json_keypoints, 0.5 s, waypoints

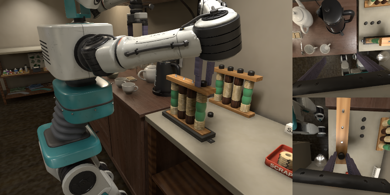R 407 -309 221, 0 0 -100, 98 -18 0, 37. L 400 141 313, 0 0 -100, 0 -100 0, 128. Base. Camera -153 -771 443, 51 78 -37, 83 -56 -2
{"right": {"points": [407.6, -308.9, 341.3, 379.2, -303.7, 221.4, 435.4, -314.2, 221.3]}, "left": {"points": [399.8, 140.7, 433.5, 399.9, 66.6, 313.5, 399.6, 214.6, 313.5]}, "base": [0.0, 0.0, 0.000]}

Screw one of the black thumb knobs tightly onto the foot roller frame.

{"right": {"points": [407.7, -308.8, 341.9, 391.5, -333.0, 222.0, 423.1, -285.4, 221.7]}, "left": {"points": [399.6, 140.6, 433.8, 399.7, 66.6, 313.9, 399.5, 214.6, 313.8]}, "base": [-0.2, 0.0, 0.000]}
